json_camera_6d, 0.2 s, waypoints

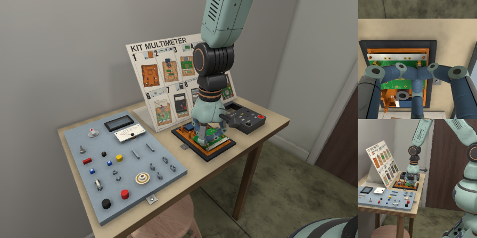R 83 67 580, 1 84 55, -99 8 -9, 0, tips 0 -8 133, 6 3 133, -7 4 133. Camera 399, -1 -83 -55
{"arm": {"position": [0.083, 0.067, 0.580], "rotation": [0.117, 0.545, -0.830, -0.993, 0.075, -0.090], "gripper": 0.000, "thumb": [0.000, -0.008, 0.133], "index": [0.006, 0.003, 0.133], "middle": [-0.007, 0.004, 0.133]}}

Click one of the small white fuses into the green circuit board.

{"arm": {"position": [0.083, 0.073, 0.585], "rotation": [0.116, 0.545, -0.830, -0.993, 0.075, -0.090], "gripper": 0.000, "thumb": [0.000, -0.004, 0.131], "index": [0.001, 0.001, 0.130], "middle": [-0.003, 0.002, 0.130]}}
